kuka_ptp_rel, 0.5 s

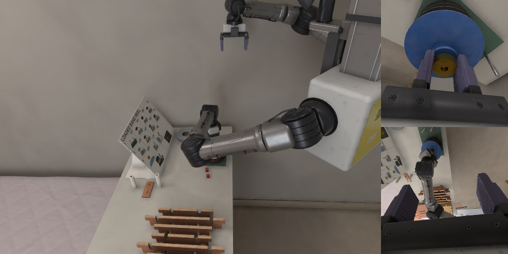R joints 114 7 -85 66 -68 103 -75, 546 29 574, 0 7 -100, -66 -75 -5, 94. L joints 60 37 -77 91 66 -85 -58, 542 197 129, 0 0 -100, 94 -34 0, 33. Torso joints 454. Base. Camera -307 816 987, 70 -41 -59, -57 -81 -12

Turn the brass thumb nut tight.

L: PTP_REL {A1 3.78, A2 0.51, A3 -5.73, A4 -0.12, A5 3.01, A6 3.31, A7 -59.70}
L: GRIP(19.7)
